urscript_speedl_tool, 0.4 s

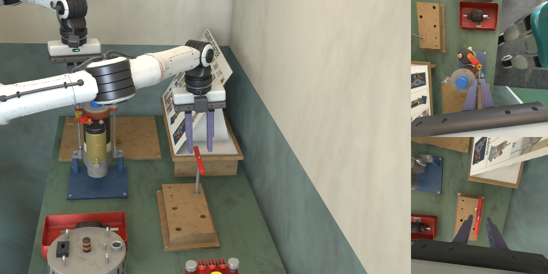R 30 668 1197, 8 100 1, 98 -8 16, 39. L -311 601 1297, 0 100 0, -93 0 -36, 9. Base. Camera 846, 3 47 88, 100 -7 0

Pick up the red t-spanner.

speedl(in_tool([0.000, 0.000, 0.000, 0.00, 0.00, 0.00]), a=5) # right
rq_move(176) # right
speedl(in_tool([0.000, 0.000, 0.000, 0.00, 0.00, 2.20]), a=5) # left
rq_move(255) # left
set_base([0.000, 0.000, 0.000])
